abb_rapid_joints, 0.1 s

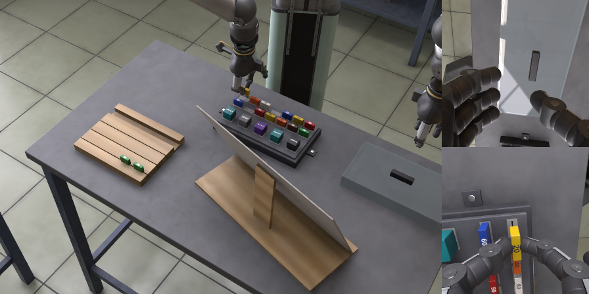R joints 81 41 -113 124 -69 -17 18, 340 -172 937, -8 2 -100, -88 47 8, 2, tips 0 -10 144, 23 78 145, 0 10 145, -23 78 145. L joints 105 33 -124 82 -70 17 -69, 587 278 1055, -6 3 -100, 89 -45 -7, 29, tips 0 24 145, 23 -23 147, 0 -23 147, -23 -23 147. Torso joints 891. Base. Camera 1553 -99 2075, -65 -8 -76, -11 99 -1
T_ROB_R: MoveAbsJ [80.7,41.1,-112.9,123.8,-68.5,-17.4,17.8], vmax, fine, tool0;
T_ROB_R: g_MoveTo 2.1;
T_ROB_R: Set_thumb [0.0,-10.1,143.8];
T_ROB_R: Set_index [23.0,78.5,144.8];
T_ROB_R: Set_middle [0.0,9.7,145.3];
T_ROB_R: Set_ring [-23.0,78.4,144.8];
T_ROB_L: MoveAbsJ [104.6,33.2,-123.7,82.0,-70.0,16.7,-69.5], vmax, fine, tool0;
T_ROB_L: g_MoveTo 29.5;
T_ROB_L: Set_thumb [0.0,24.2,144.8];
T_ROB_L: Set_index [23.0,-23.0,146.9];
T_ROB_L: Set_middle [0.0,-22.9,146.9];
T_ROB_L: Set_ring [-23.0,-22.9,146.9];
Set_torso [890.7];
Set_base [0.0,0.0,0.0];

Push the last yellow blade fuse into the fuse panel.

T_ROB_R: MoveAbsJ [80.4,41.6,-112.9,123.8,-67.8,-17.9,16.4], vmax, fine, tool0;
T_ROB_R: g_MoveTo 0.0;
T_ROB_R: Set_thumb [0.0,15.0,129.0];
T_ROB_R: Set_index [23.0,79.4,144.8];
T_ROB_R: Set_middle [0.0,-27.3,120.4];
T_ROB_R: Set_ring [-23.0,79.3,144.9];
T_ROB_L: g_MoveTo 29.8;
T_ROB_L: Set_thumb [0.0,24.6,144.9];
T_ROB_L: Set_index [23.0,-23.3,147.0];
T_ROB_L: Set_middle [0.0,-23.3,147.0];
T_ROB_L: Set_ring [-23.0,-23.3,147.0];
Set_base [0.0,0.1,0.0];
